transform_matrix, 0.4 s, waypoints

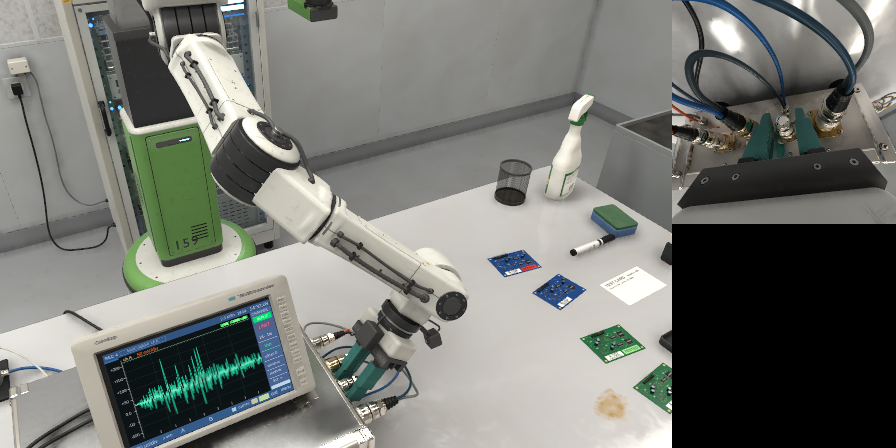R 808 63 84, 1 -64 -77, 100 1 1, 32. Camera 1346 -245 844, -72 38 -58, 46 89 0
matrix: -0.005 1.000 0.010 0.808 0.770 0.010 -0.638 0.063 -0.638 0.005 -0.770 0.084; gripper: 0.032

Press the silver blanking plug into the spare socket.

matrix: -0.004 1.000 0.008 0.808 0.770 0.008 -0.639 0.082 -0.639 0.004 -0.770 0.111
